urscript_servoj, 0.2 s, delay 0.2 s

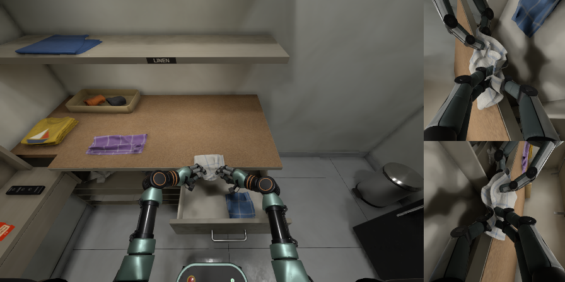R joints -4 -5 95 54 -59 -68, 520 -38 809, 53 73 -43, 31 31 90, 0, tips 0 -8 146, 12 6 147, -12 4 148. L joints -2 -6 98 42 -66 -57, 521 47 808, 49 -67 -56, -42 38 -82, 0, tips 0 8 146, 12 -5 148, -12 -5 147. Torso joints 705. Base. Head 0 48. Camera 131 0 1465, 67 0 -74, 0 -100 0
servoj([-0.0670, -0.0894, 1.6618, 0.9359, -1.0326, -1.1789]) # right
rq_move(255) # right
set_thumb([0.000, -0.008, 0.146]) # right
set_index([0.012, 0.006, 0.147]) # right
set_middle([-0.012, 0.004, 0.148]) # right
servoj([-0.0355, -0.1092, 1.7143, 0.7338, -1.1437, -0.9960]) # left
rq_move(255) # left
set_thumb([0.000, 0.008, 0.146]) # left
set_index([0.012, -0.005, 0.148]) # left
set_middle([-0.012, -0.005, 0.147]) # left
set_torso([0.705])
set_base([0.000, 0.000, 0.0000])
set_head([-0.0006, 0.8373])

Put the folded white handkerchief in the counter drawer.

servoj([-0.0683, -0.0865, 1.6706, 0.9352, -1.0369, -1.1718]) # right
set_thumb([0.000, 0.020, 0.130]) # right
set_index([0.012, -0.015, 0.135]) # right
set_middle([-0.012, -0.019, 0.135]) # right
servoj([-0.0358, -0.0952, 1.7238, 0.7438, -1.1493, -0.9872]) # left
set_thumb([0.000, -0.020, 0.129]) # left
set_index([0.012, 0.019, 0.135]) # left
set_middle([-0.012, 0.015, 0.136]) # left
set_base([0.000, 0.000, 0.0001])
